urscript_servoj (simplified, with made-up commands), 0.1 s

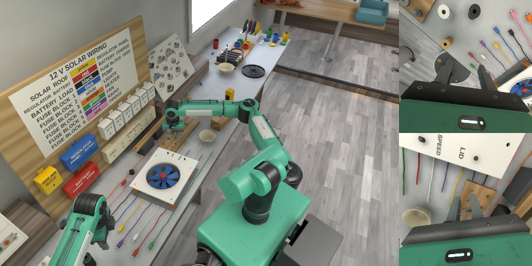R joints 92 37 -94 79 92 -87 -94, 694 -239 113, 0 0 -100, 70 72 0, 21. L joints 118 73 -97 129 109 -101 -74, 407 334 254, 0 0 -100, 76 -65 0, 56. Torso joints 589. Base. Camera -97 416 1160, 48 -52 -70, -73 -68 1
right: servoj([1.6003, 0.6402, -1.6353, 1.3734, 1.6052, -1.5242, -1.6397])
right: rq_move(206)
left: servoj([2.0665, 1.2732, -1.6962, 2.2479, 1.9007, -1.7547, -1.2843])
left: rq_move(124)
set_torso([0.589])
set_base([0.000, 0.000, 0.0000])

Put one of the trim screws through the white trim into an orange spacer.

right: servoj([1.5638, 0.5900, -1.6363, 1.2800, 1.5881, -1.4983, -1.6819])
left: servoj([2.0661, 1.2704, -1.6960, 2.2463, 1.9010, -1.7541, -1.2831])
set_base([0.000, 0.000, -0.0003])
